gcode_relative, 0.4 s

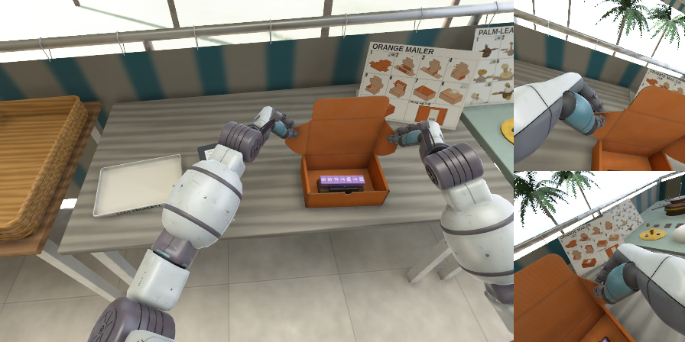R 745 -141 976, 65 41 -64, 53 -85 0, 0, tips 22 49 152, 29 67 155, 6 66 153. L 807 153 976, 18 -74 -65, -97 -23 -1, 0, tips 22 -47 152, 30 -63 153, 6 -66 154. Base. Camera 167 278 1590, 63 -1 -78, -7 -100 -4

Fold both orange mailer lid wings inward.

T1 G91 G1 X-0.8 Y0.8 Z0.1 A0.0 B0.0 C-4.7 S0.0
T1 M100 (thumb) -1.0 -7.2 4.7
T1 M100 (index) -0.1 5.6 3.1
T1 M100 (middle) 0.5 1.8 0.5
T2 G91 G1 X-3.8 Y-0.8 Z-0.5 A0.1 B0.0 C6.9 S0.0
